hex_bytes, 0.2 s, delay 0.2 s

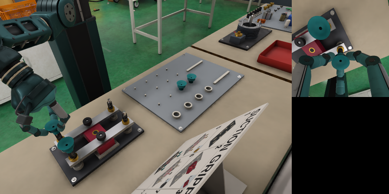R -276 379 333, 0 100 0, -97 0 26, 30, tips 0 -23 151, 20 12 152, -20 12 152. Base. Camera 1350, -4 66 75, 100 6 0

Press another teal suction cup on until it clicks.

7FC80384A800800800E77800800800800800800800800800800800800
